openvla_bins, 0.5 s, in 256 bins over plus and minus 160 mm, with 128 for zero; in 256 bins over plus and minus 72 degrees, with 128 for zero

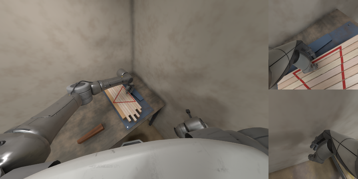R 423 273 638, 2 49 87, 100 4 -4, 23, tips 15 31 134, 25 70 135, 7 70 135, -11 71 131. L -58 29 888, -26 80 54, -73 20 -65, 19, tips 16 -35 134, 25 -70 135, 7 -71 135, -12 -70 132. Base. Head -10 54. Camera 805, 0 -58 -82

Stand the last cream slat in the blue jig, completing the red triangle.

128 128 128 128 128 128 57 128 128 128 128 128 128 128 128 128 128 128 128 130 121 120 131 131 124 101 127 135 128 127 119 128 127 119 128 128 119 128 128 128 128 128 128
